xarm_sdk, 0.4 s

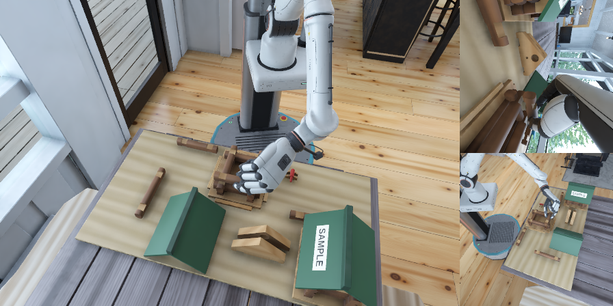R 657 -236 100, -30 -74 -61, 93 -37 0, 6, tips 22 47 176, 22 85 177, 9 64 89, -14 60 80, -31 59 72. Base. Camera 1177 -322 872, -63 7 -77, 10 99 0
arm.set_servo_cartesian([657.0, -235.8, 100.1, -179.6, 52.7, 68.7])
arm.set_gripper_position(38)
arm.move_thumb(21.7, 47.0, 176.0)
arm.move_index(22.3, 84.8, 177.5)
arm.move_middle(9.3, 64.0, 89.1)
arm.move_ring(-14.1, 60.4, 79.7)
arm.move_little(-31.0, 59.3, 72.4)
base.move(0.0, 0.0, 0.0)

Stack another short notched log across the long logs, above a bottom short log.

arm.set_servo_cartesian([656.4, -237.8, 100.4, -179.4, 52.6, 69.0])
arm.set_gripper_position(0)
arm.move_thumb(22.7, 59.9, 172.3)
arm.move_index(24.1, 72.3, 173.3)
arm.move_middle(9.3, 64.0, 89.0)
arm.move_ring(-14.8, 60.1, 80.1)
arm.move_little(-30.2, 58.8, 72.9)
base.move(0.1, 0.0, 0.0)
